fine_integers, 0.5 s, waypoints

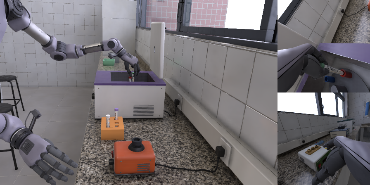R 502 -228 990, 73 27 -63, 54 -80 28, 96, tips 15 -12 123, 26 105 124, 5 106 125, -16 106 122, -40 102 103. L 565 593 1084, 15 23 -96, -96 27 -8, 9, tips 15 -33 124, 21 -57 126, 5 -58 125, -12 -42 56, -28 -39 51. Base. Camera 770 -778 1391, -11 95 -29, 99 13 4
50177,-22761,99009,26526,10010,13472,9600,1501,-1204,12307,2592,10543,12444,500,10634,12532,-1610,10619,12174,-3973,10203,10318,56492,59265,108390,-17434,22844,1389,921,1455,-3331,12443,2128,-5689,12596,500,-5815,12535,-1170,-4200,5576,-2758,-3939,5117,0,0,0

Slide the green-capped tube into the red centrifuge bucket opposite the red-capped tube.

50192,-22765,99031,26522,10015,13480,9600,1499,-1201,12307,2592,10539,12445,500,10631,12533,-1610,10615,12175,-3972,10200,10320,56414,59248,107065,-17433,22846,1386,0,1588,-4393,12135,2081,-5075,12406,500,-5459,12399,-1157,-4204,5568,-2735,-3947,5110,4,19,0
